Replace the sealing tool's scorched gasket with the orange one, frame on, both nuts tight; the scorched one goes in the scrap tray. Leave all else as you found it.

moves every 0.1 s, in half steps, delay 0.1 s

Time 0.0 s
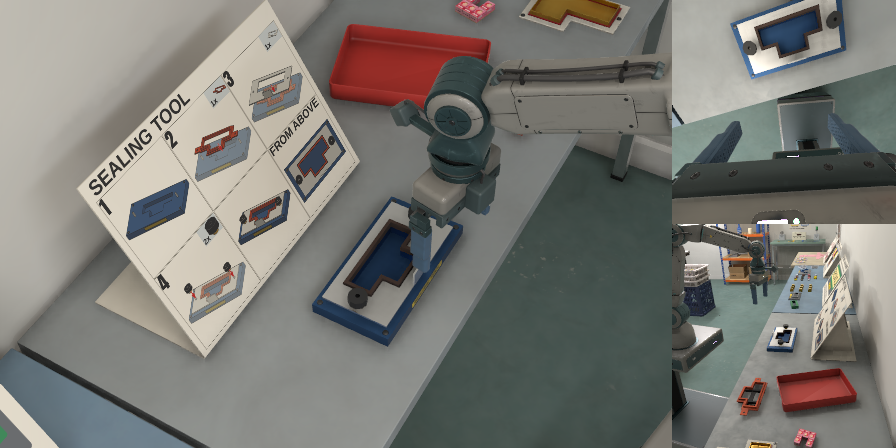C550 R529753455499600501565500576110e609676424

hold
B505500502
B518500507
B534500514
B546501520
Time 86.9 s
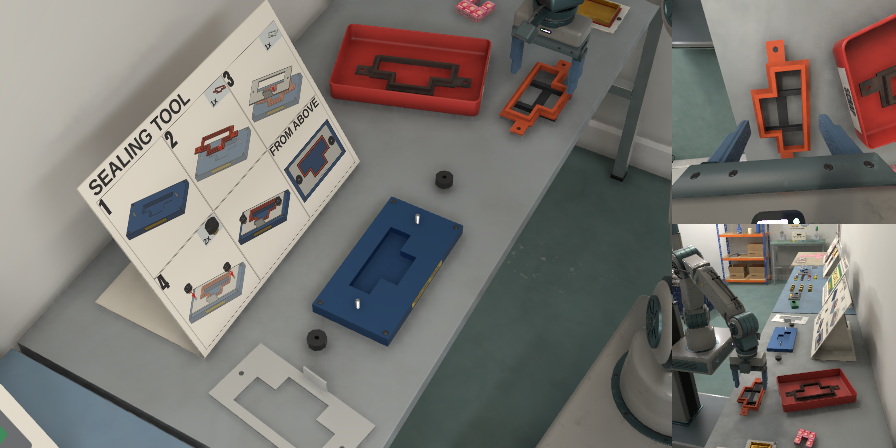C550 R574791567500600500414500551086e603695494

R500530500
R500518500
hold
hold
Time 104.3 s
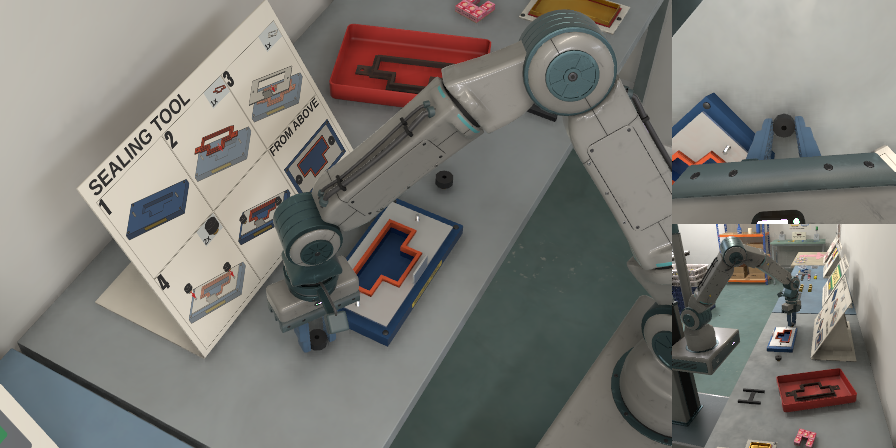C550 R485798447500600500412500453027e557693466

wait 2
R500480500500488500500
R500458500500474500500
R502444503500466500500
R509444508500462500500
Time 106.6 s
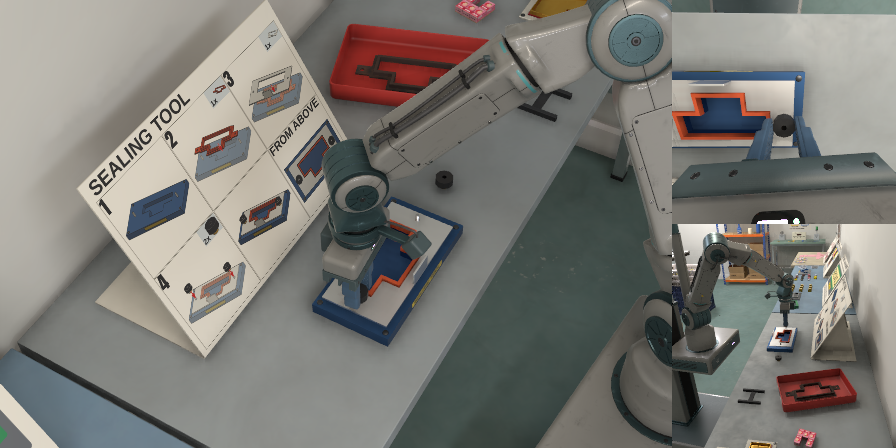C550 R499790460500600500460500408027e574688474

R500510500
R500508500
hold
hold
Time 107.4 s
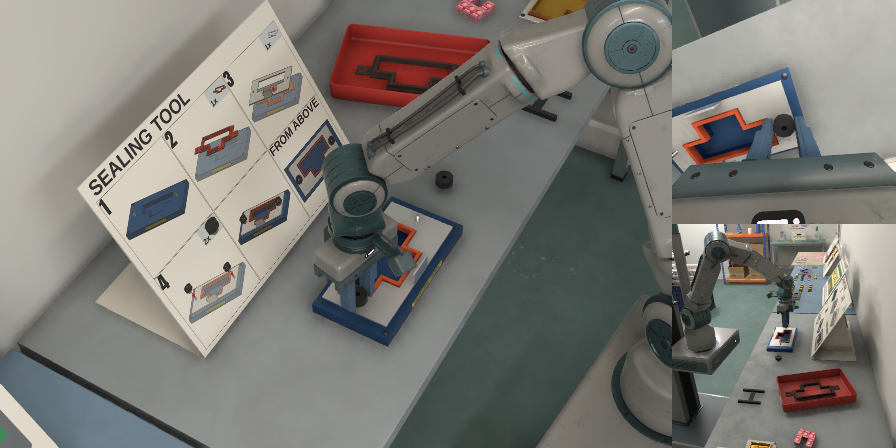C550 R499791460500600500418500442027e572686468

R501504502502620499500
R501506502500620497500
R501506502500620497500
R503506500500620497500
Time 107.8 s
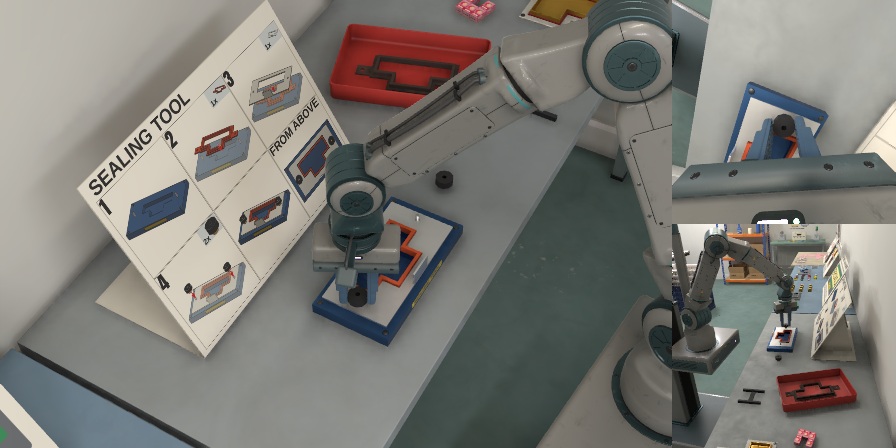C550 R499791460499600500403500524027e571683460

R503506500500620497500
R503506500500618497500
R503506500500618497500
R503506500500620497500
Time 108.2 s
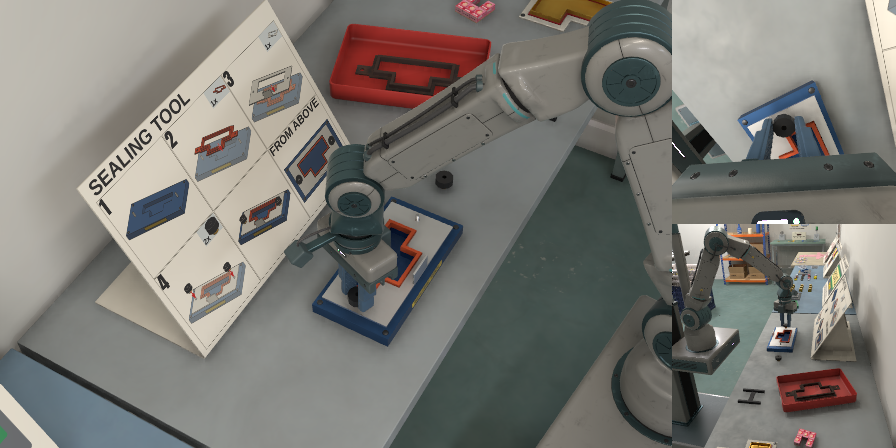C550 R499791460499600500455499589027e571682454

R503506500499620496500
R503506500499620496500
R503506500500620497500
R503506500500620500500e494500489
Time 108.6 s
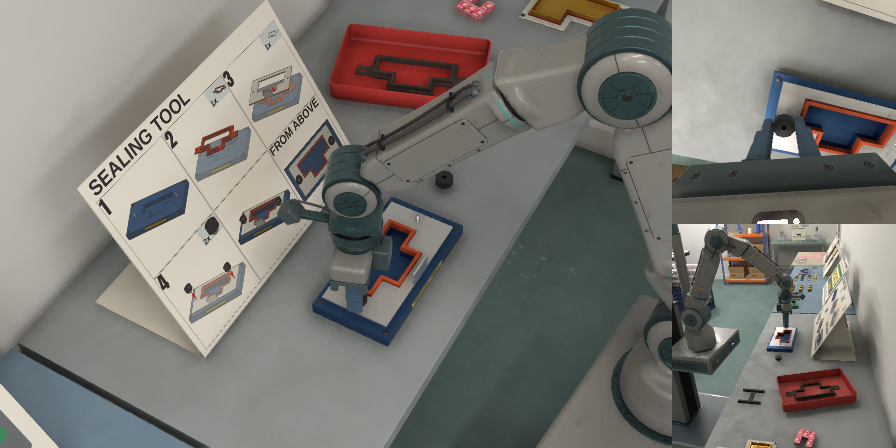C550 R499791460500600500528500596027e569682451

R503506500499620498500
R503506500500620497500
R503508500500618497500
R503508500502618499500
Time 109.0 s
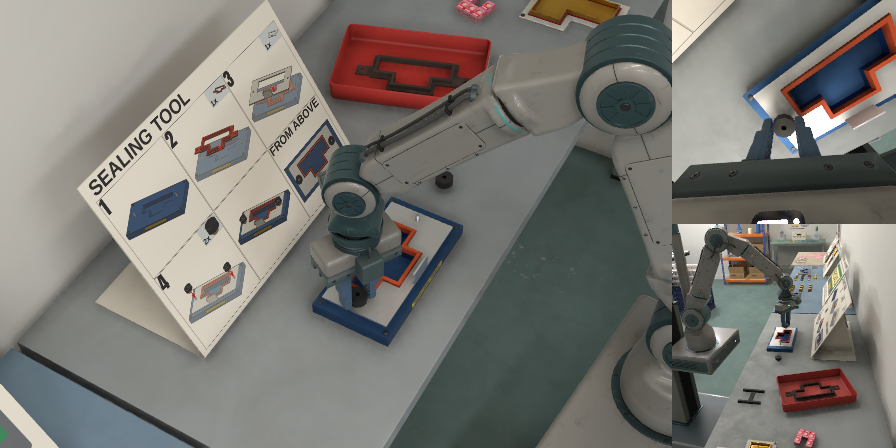C550 R499791460499600500595501531027e568681446

R503508500502620499500
R503508500500620497500
R503508500500620497500
R503508500500620497500
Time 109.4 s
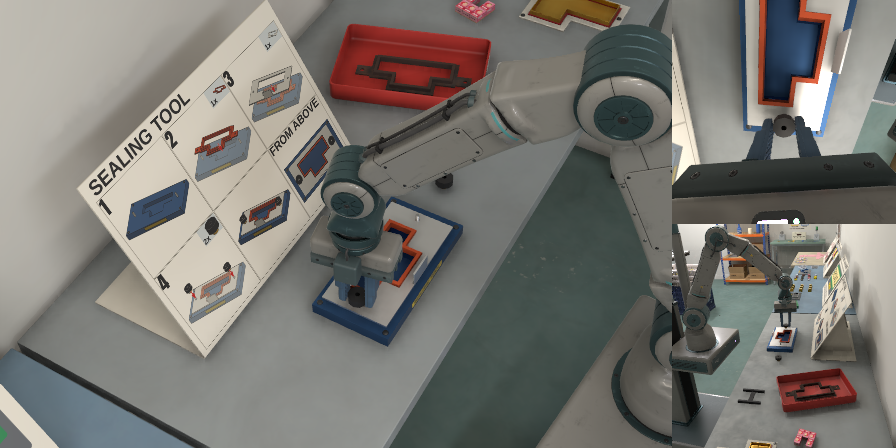C550 R499791460500600500586501448027e567681442

R503508500502620499500
R501508502502604499514
R501508502499522498510
R500506500500434500500
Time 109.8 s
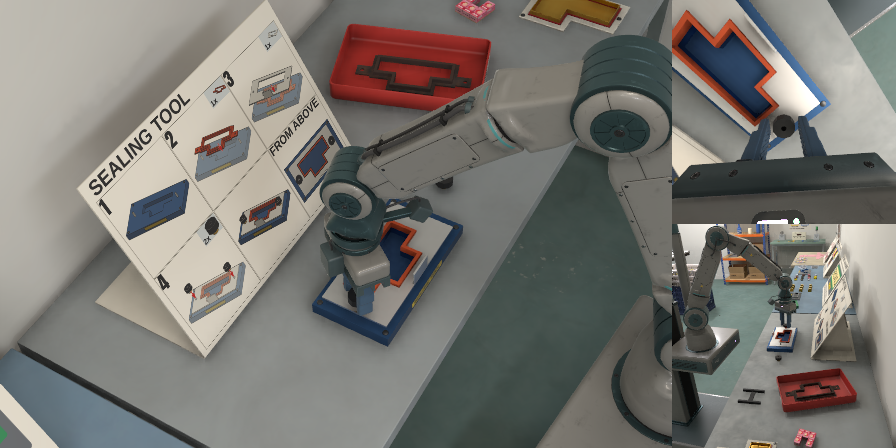C550 R499792460500600500543500410036e566681440

R500498500500386500500
R502498499498378501500
R500500500498378501500
R500500500498376501500
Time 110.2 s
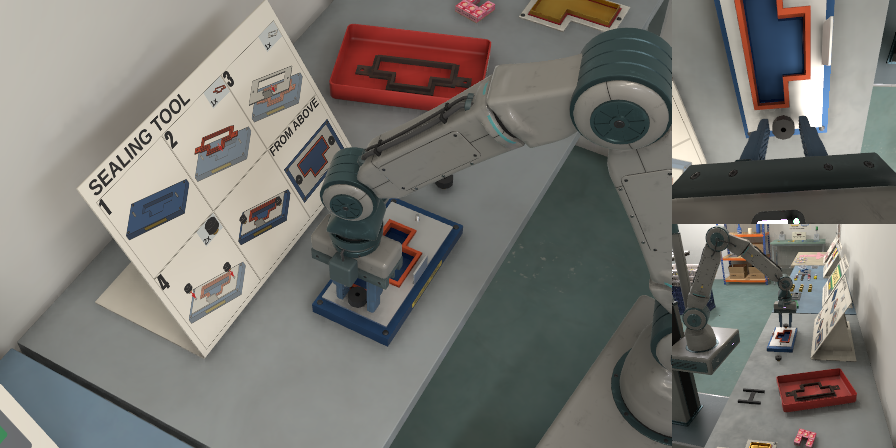C550 R499792460500600500596500472037e567681443

R500498500500376500500
R500500500500378500500
R500500500498378501500
R500500500498376501500
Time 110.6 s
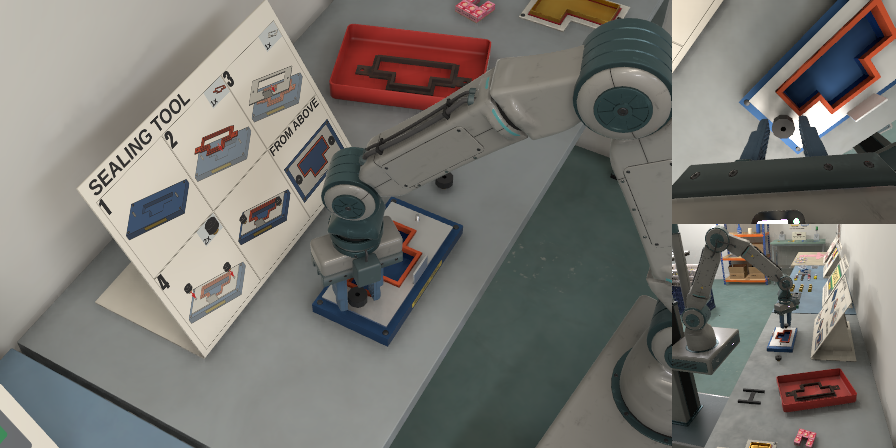C550 R499792460500600500581500558037e568681447

R501500502500376500500
R500500500500378500500e504504528
R500500500498378501500
R501498502498378501500
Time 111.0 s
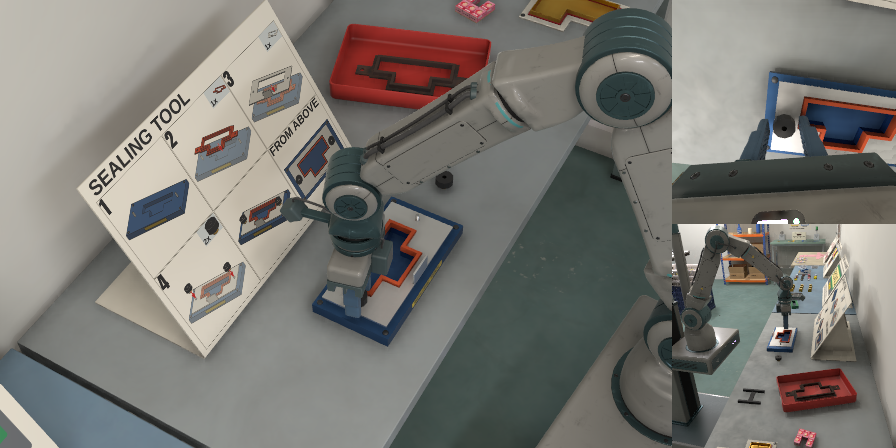C550 R499792460500600500505500600037e569682452

R500498500500378500500
R499500498500378500500
R500500500498376501500
R500498500498376501500
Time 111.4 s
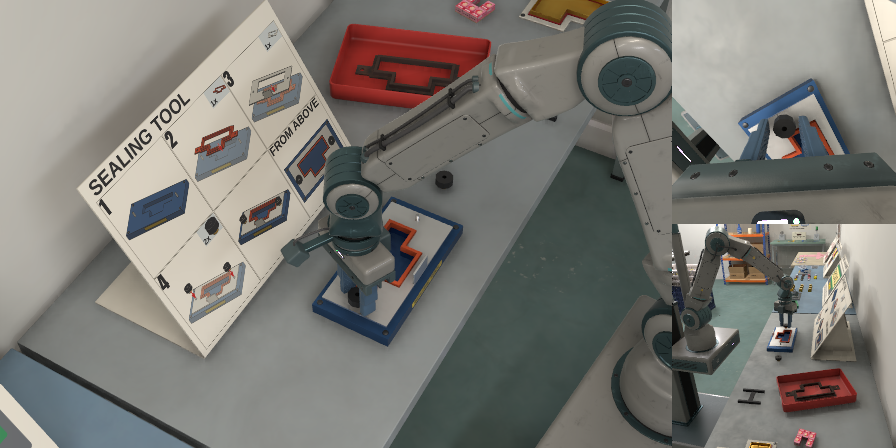C550 R499792460500600500433500574037e570683456

R500498500500378503500
R500500500500378503500
R501500502500378500500
R500500500500378500500
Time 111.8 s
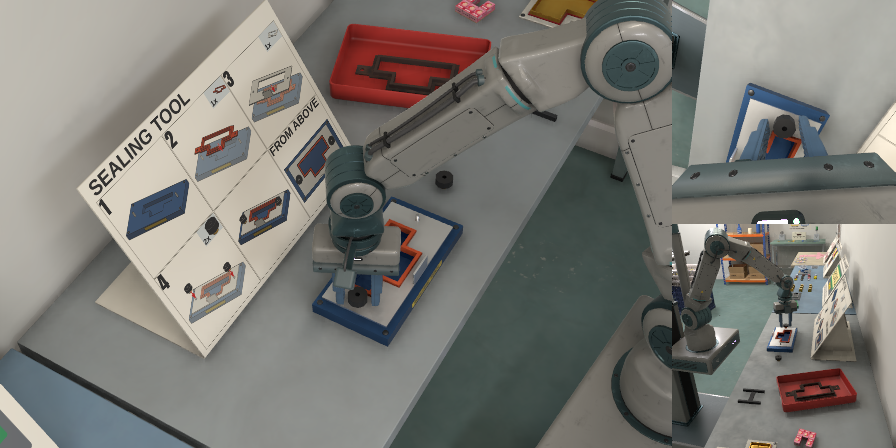C550 R499792460500600500401500483037e572684464

R500500500498378501500
R500500500498386501500
R500500500498426501500
hold
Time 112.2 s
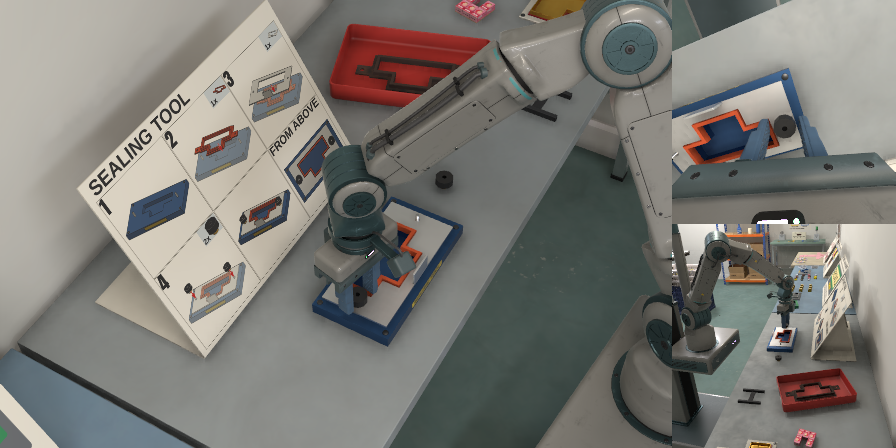C550 R499792460500600500440500420037e573687471

R500500500501496502500
hold
hold
R500500500499550498484
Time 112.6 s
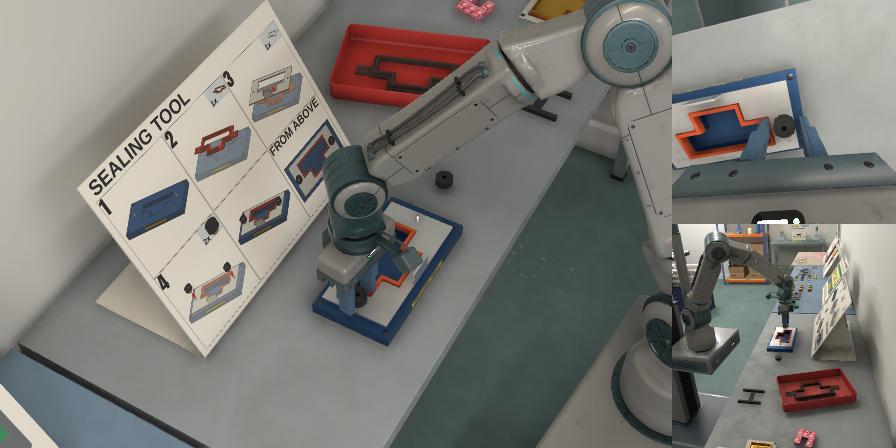C550 R499792460500600500442500419037e573687471

R500500500499600498500
R500500500502622499500
R503500500502622499500
R502500499500622497500
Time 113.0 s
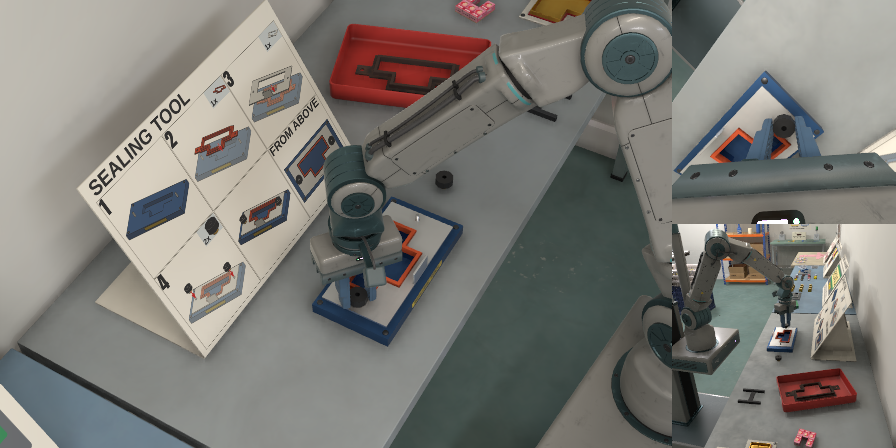C550 R499792460500600500403500474027e572685465

R502500499500624497500
R502500499500624497500
R502500499500622497500
R502502499500622497500e495496481
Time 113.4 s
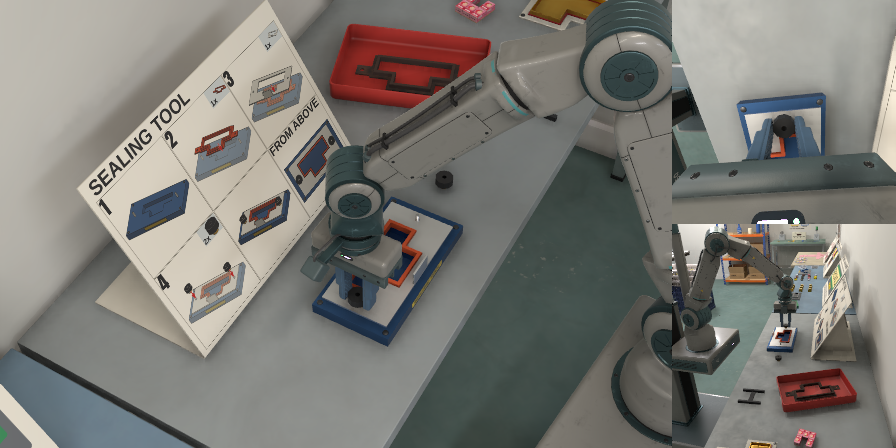C550 R499792460499600500420499559027e571683458

R500502500500624497500
R500502500499624498500
R500502500499622498500
R500502500499622498500
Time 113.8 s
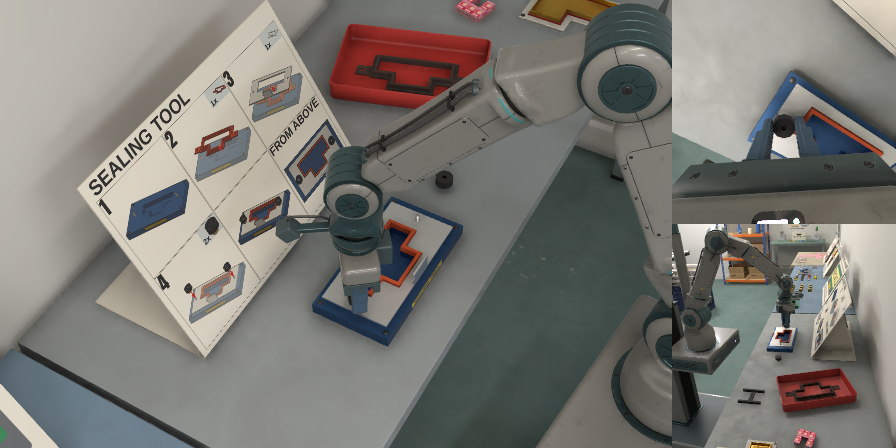C550 R499792460499600500496500600027e570682453

R500502500499622498500
R501502502502624499500
R501502502502624499500
R501502502502622499500
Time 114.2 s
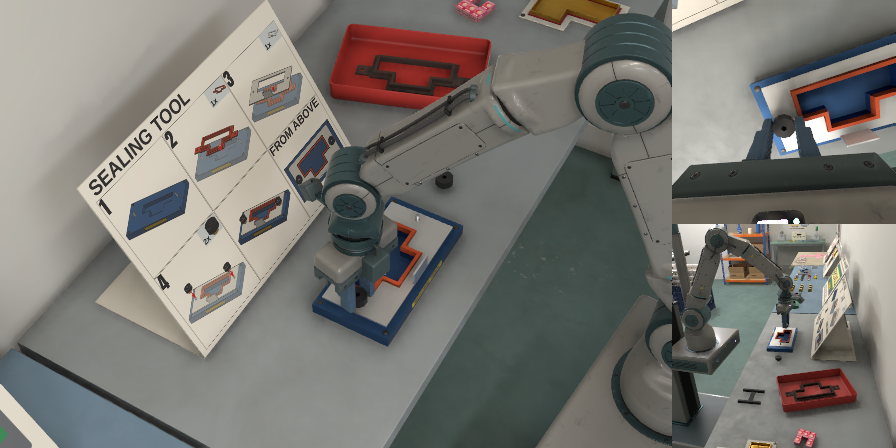C550 R499792460499600500583500556027e568681447

R501502502500622497500
R501502502500622497500
R501502502502624499500
R501502502502624499500
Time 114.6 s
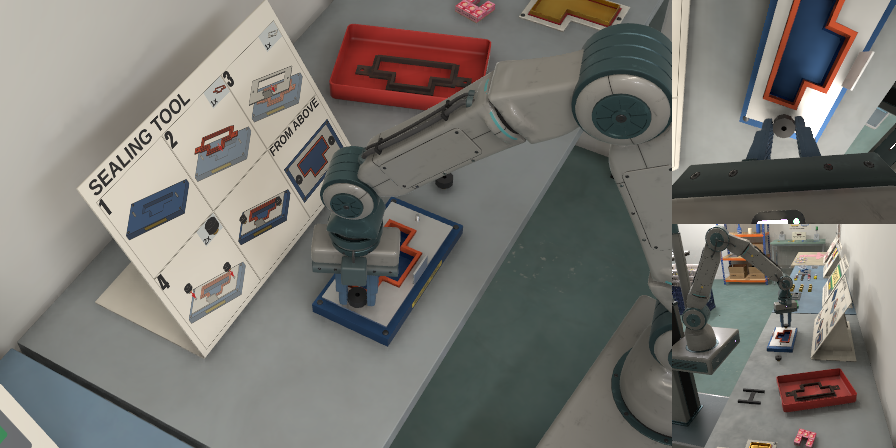C550 R499792460499600500596501471027e567681443

R503502500502622499500
R503502500502622499500e496502488
R503502500500606497514
R503502500500524497510
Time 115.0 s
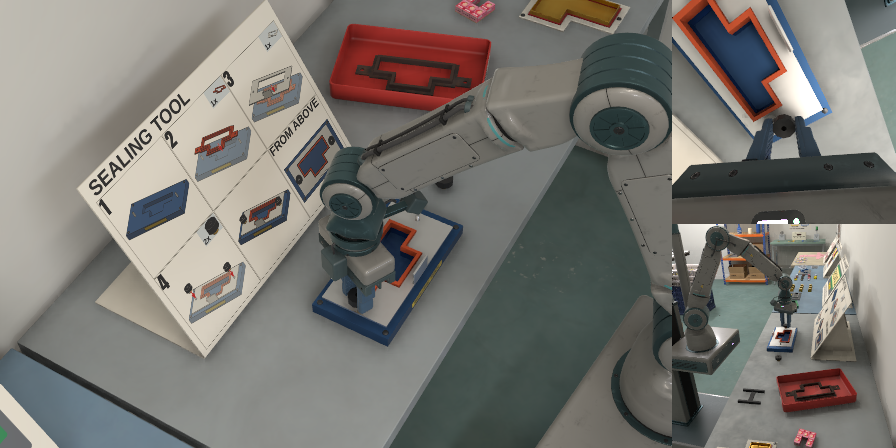C550 R499792460499600500548500412029e567681440

R500502500500434500500
R498500501498386501500
R498498501498376501500
R500500500500376500500
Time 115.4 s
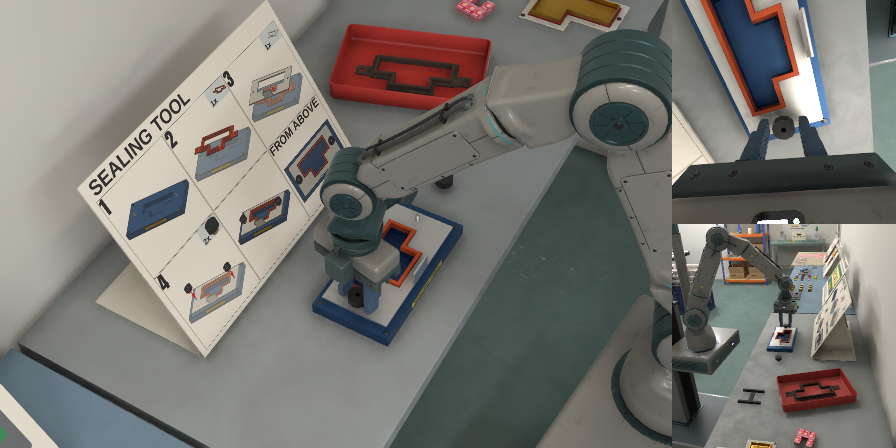C550 R499792460500600500582500443037e567681442

R500500500498378501500
R500500500498378501500
R500500500498378501500
R500500500500376500500
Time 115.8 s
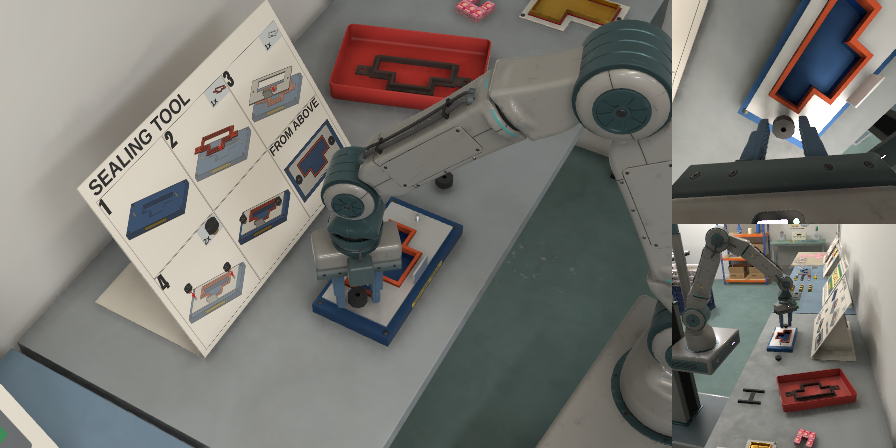C550 R499792460500600500592500538037e568682447

R500500500500376500500
R500500500498378501500
R500500500498378501500
R500500500498378501500
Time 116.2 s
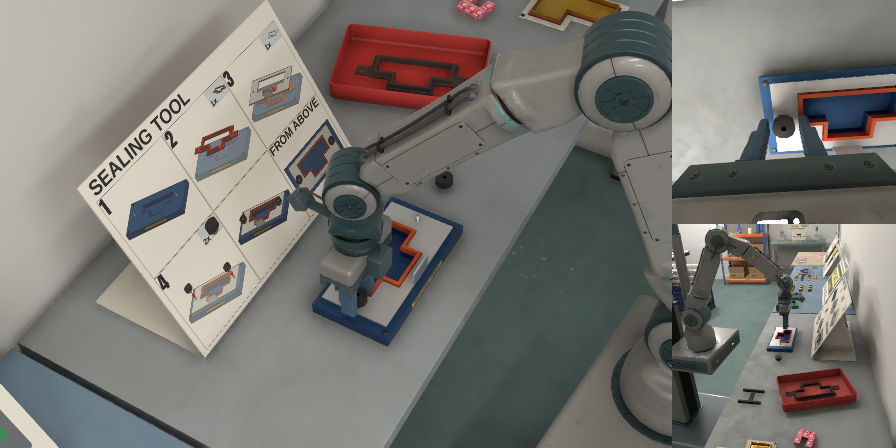C550 R499792460500600500538500592037e569682450

R500498500500376500500
R500498500500376500500
R500500500498378501500
R501500502498378501500
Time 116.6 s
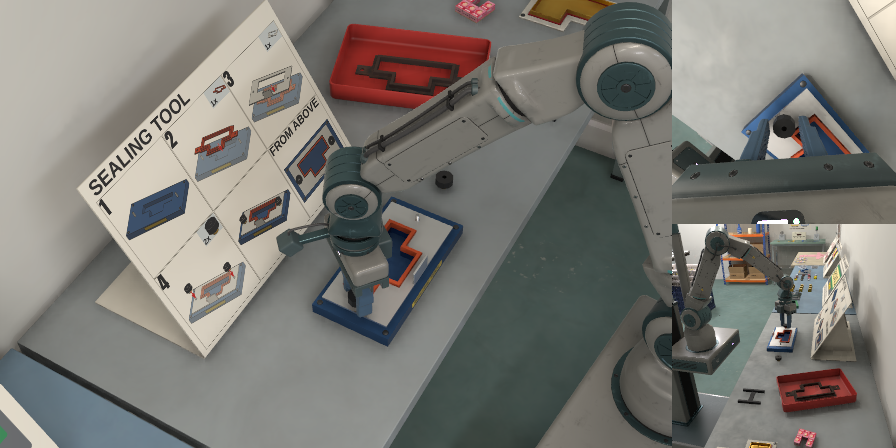C550 R499792460500600500442500581037e570683455

R501500502498378501500
R500500500500378503500e507508535
R500500500500378503500
R500498500501376502500
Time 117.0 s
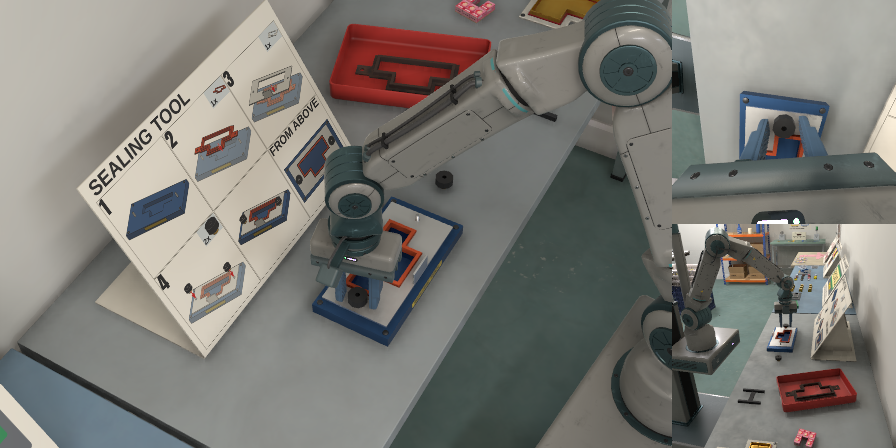C550 R499792460500600500401500517037e571684460

R500498500500376500500
R500500500498378501500
R500500500498386501500
R502500499500428500500
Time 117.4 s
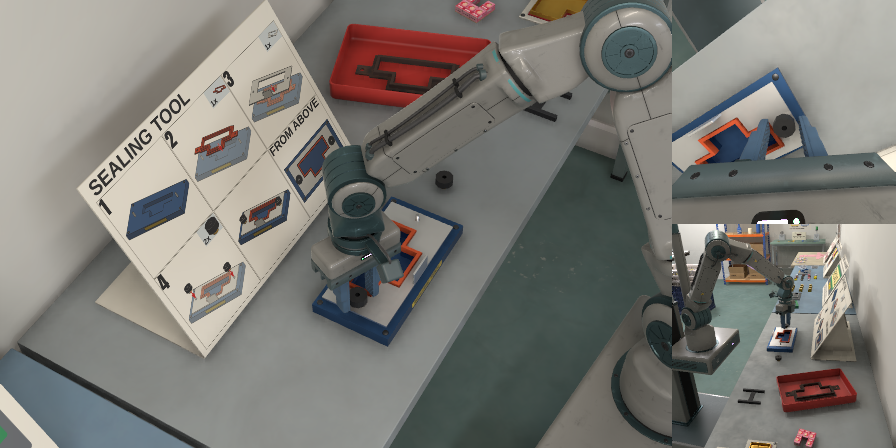C550 R499792460500600500432500427037e572687470

R500500500500472500500
hold
hold
R500500500500552500484
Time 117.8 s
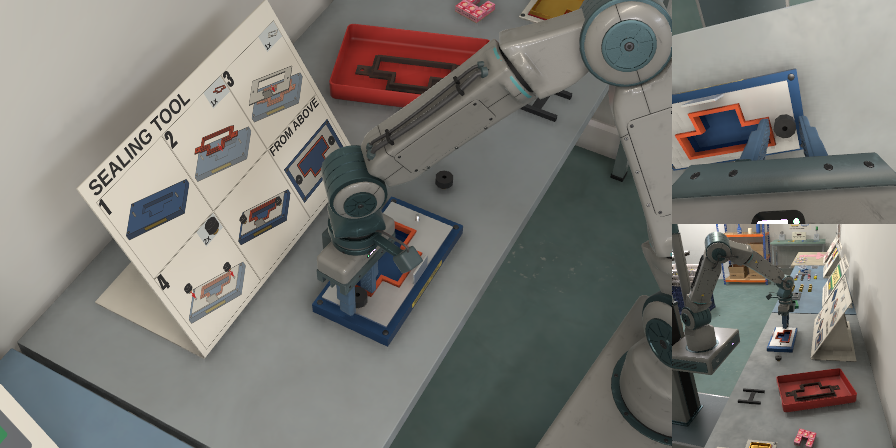C550 R499792460500600500442500419037e573687472

R500500500500600500500
R500500497502622499500
R502500499502624499500
R502500499500624497500
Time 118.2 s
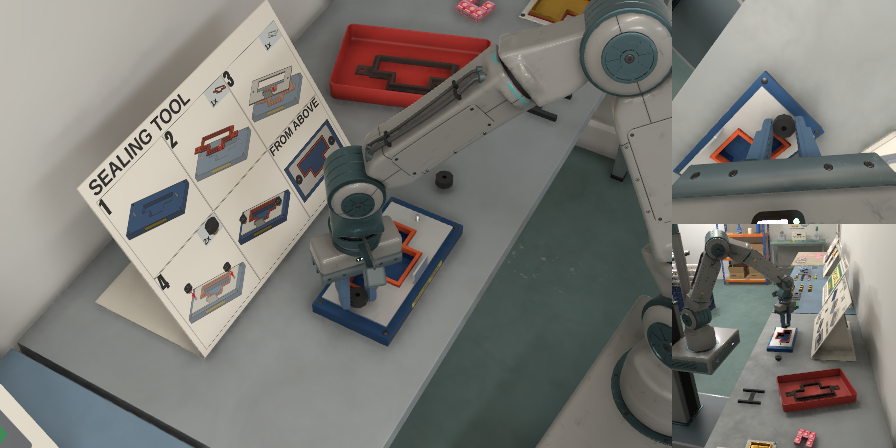C550 R499792460500600500403500474027e572685466

R502500499500622497500
R502500499500622497500
R502502499500622497500
R502502499500622497500
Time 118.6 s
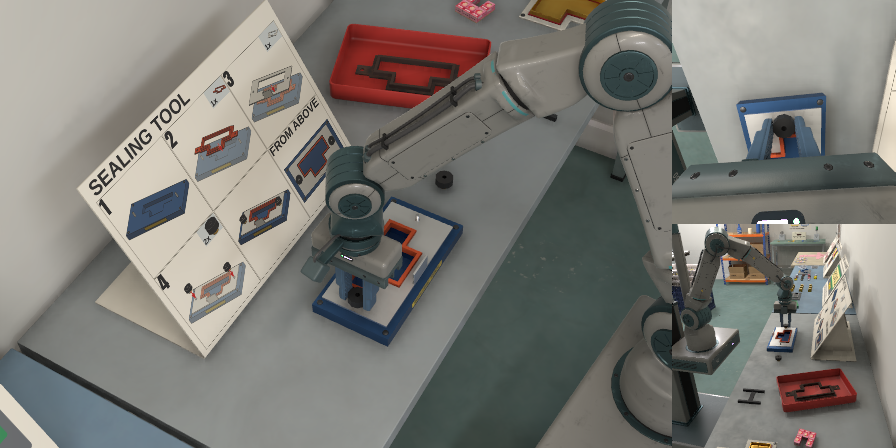C550 R499792460499600500419500559027e571683458

R500502500500624497500
R500502500500624497500
R500502500499622498500
R500502500500622500500
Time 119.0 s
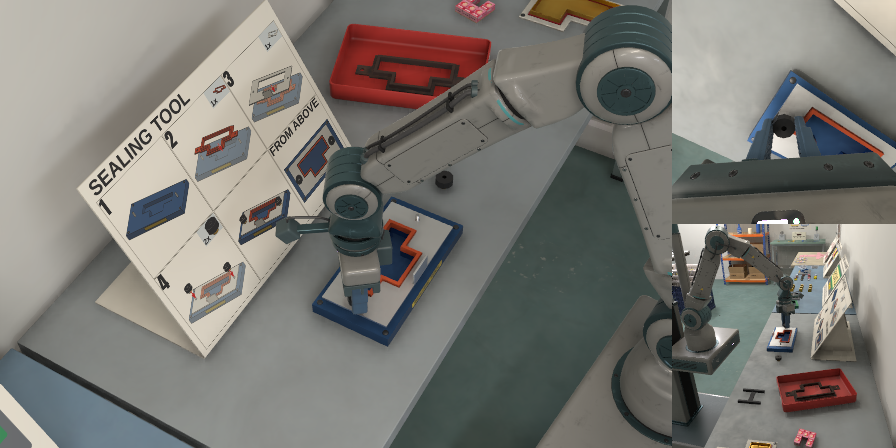C550 R499792460500600500507500600027e569682451

R500502500502624499500
R500502500500624497500e496500488
R501502502500622497500
R501502502502622499500
